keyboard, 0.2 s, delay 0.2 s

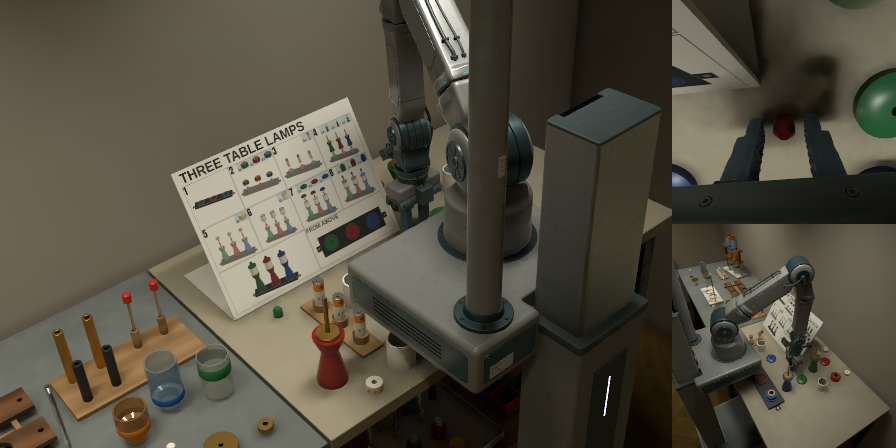R 86 1097 1533, 3 100 -5, 79 0 62, 32. Base. Camera 1899, -4 57 82, 100 7 0

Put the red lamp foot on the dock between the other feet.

> d17 r32 w23 z44
